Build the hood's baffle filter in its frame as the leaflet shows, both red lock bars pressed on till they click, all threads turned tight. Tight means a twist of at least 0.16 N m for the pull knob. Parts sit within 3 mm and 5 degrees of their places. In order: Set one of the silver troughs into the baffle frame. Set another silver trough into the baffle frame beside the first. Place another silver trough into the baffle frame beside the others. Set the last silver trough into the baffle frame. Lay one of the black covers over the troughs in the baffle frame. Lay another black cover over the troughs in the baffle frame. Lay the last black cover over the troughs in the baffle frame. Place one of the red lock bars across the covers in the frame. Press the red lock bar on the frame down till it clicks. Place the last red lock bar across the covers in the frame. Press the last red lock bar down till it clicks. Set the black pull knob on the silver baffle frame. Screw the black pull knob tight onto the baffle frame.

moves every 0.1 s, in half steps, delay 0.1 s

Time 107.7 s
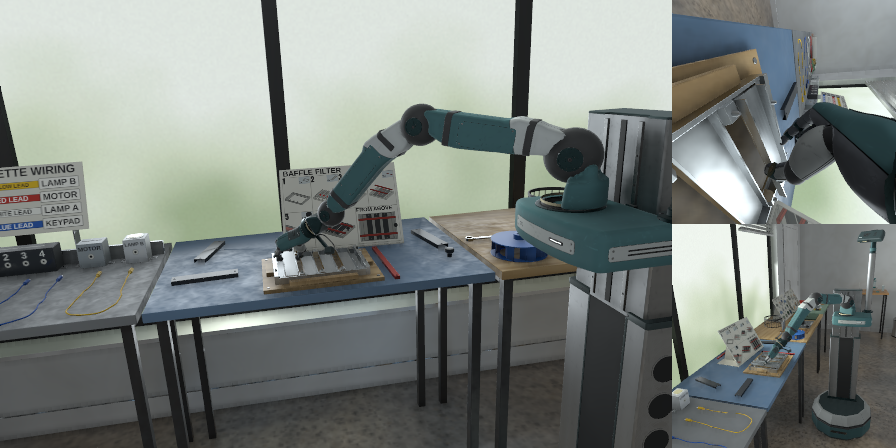C515 R456628617486576564401494485022t515520624i516570626m507545563e548529558

R500506497
hold
R502504499
R500504497
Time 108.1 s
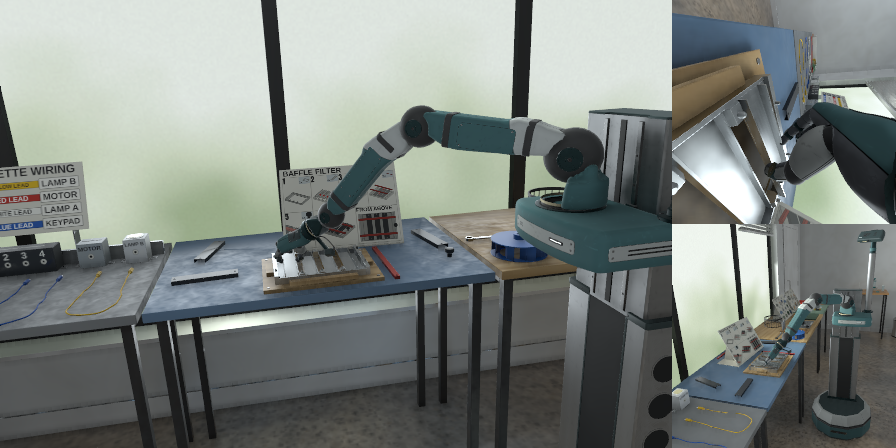C515 R456630617486576563401494485022t515520624i516570626m507545563e548529558

R500506497
R500508497
R502508499
R500510500
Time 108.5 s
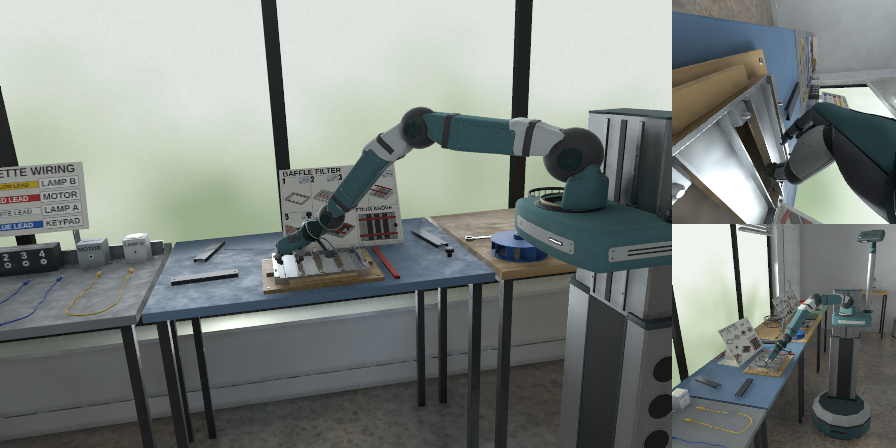C515 R456631617486576563401494485022t515520624i516570626m507545563e548531558

R500510500
R500510500
R500506500
hold
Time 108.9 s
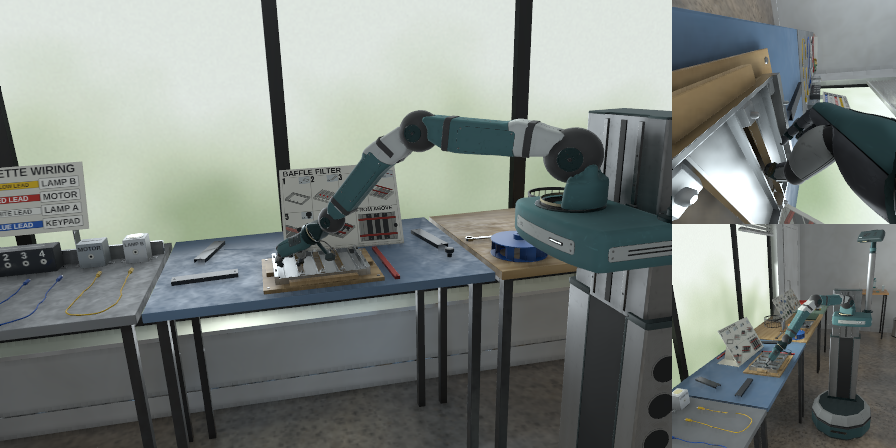C515 R456633617486576563401494485022t515520624i516570626m507545563e548532558

hold
Rt503514497
Rt502510498i501489497
R503500500t500503499i500496499
R506500501t500499500i500501500
Rt500497500i500503500
R503496500t500495500i501504500
